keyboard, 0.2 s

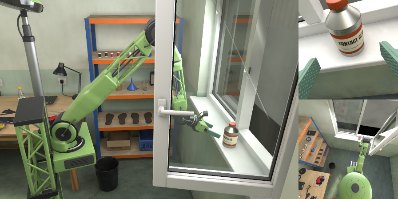R 381 737 1223, 86 50 14, 16 0 -99, 99. Base. Camera 974, 0 40 91, 100 -1 0

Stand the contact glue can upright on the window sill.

> a31 r16 s6
